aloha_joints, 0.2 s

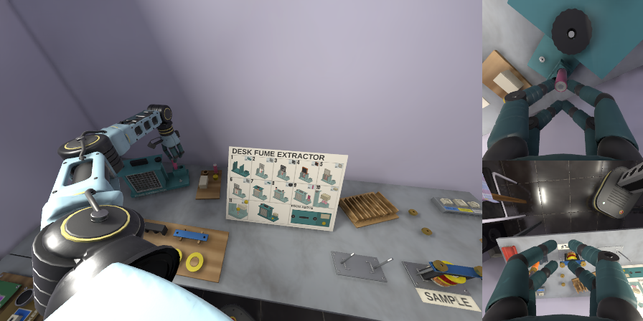R joints -11 124 4 85 -56 85 64, 433 -496 323, 0 0 -100, -41 91 0, 15, tips 19 -16 131, 19 16 131, -19 16 131, -19 -15 131. L joints 59 78 -62 55 88 -85 -116, 409 644 123, -1 -3 -100, 2 100 -3, 12, tips 18 12 130, 19 -17 131, -19 -6 130, -19 5 130. Torso joints 739. Base. Head 36 42. Camera 121 50 626, 60 44 -67, 59 -81 0
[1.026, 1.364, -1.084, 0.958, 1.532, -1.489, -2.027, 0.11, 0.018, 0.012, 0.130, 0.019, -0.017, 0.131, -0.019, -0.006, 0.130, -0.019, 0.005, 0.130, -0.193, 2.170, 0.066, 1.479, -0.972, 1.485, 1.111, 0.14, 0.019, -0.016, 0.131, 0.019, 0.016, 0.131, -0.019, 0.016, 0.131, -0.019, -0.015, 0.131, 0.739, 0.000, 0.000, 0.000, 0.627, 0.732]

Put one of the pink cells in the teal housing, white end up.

[1.022, 1.360, -1.085, 0.955, 1.533, -1.482, -2.028, 0.00, 0.018, -0.002, 0.124, 0.019, 0.008, 0.119, -0.019, 0.015, 0.118, -0.019, -0.016, 0.117, -0.194, 2.170, 0.066, 1.479, -0.972, 1.485, 1.111, 0.14, 0.019, -0.015, 0.131, 0.019, 0.016, 0.131, -0.019, 0.016, 0.131, -0.019, -0.016, 0.131, 0.739, 0.000, 0.000, 0.000, 0.626, 0.732]
